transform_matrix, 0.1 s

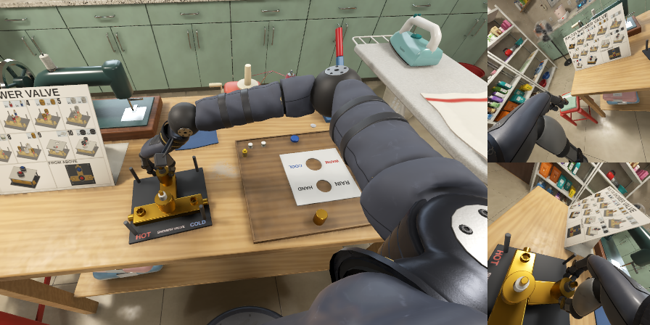R 573 -35 83, 0 0 -100, 67 74 0, 30, tips 14 23 124, 24 69 125, 6 69 125, -10 42 57, -22 41 51. L 291 465 314, 0 0 -100, -98 -18 0, 96, tips 15 12 123, 21 -106 124, 4 -106 125, -13 -107 122, -28 -104 102. Base. Head -30 50. Camera 116 -39 593, 56 -32 -77, -50 -87 0
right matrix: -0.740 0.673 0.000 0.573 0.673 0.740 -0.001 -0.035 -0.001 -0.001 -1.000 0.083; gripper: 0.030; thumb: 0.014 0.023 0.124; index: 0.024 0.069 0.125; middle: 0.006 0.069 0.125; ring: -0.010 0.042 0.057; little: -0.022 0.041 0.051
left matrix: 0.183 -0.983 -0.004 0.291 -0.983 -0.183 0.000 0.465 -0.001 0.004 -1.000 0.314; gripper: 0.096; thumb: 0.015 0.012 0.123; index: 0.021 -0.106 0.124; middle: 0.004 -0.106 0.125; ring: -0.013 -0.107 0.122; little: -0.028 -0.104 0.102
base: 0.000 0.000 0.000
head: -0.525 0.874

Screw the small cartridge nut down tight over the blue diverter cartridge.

right matrix: -0.473 0.881 0.000 0.574 0.881 0.473 -0.001 -0.035 -0.001 -0.001 -1.000 0.082; gripper: 0.016; thumb: 0.017 0.048 0.117; index: 0.022 0.057 0.122; middle: 0.006 0.057 0.121; ring: -0.010 0.042 0.055; little: -0.021 0.041 0.051
left matrix: 0.183 -0.983 -0.004 0.291 -0.983 -0.183 0.000 0.466 -0.001 0.004 -1.000 0.314
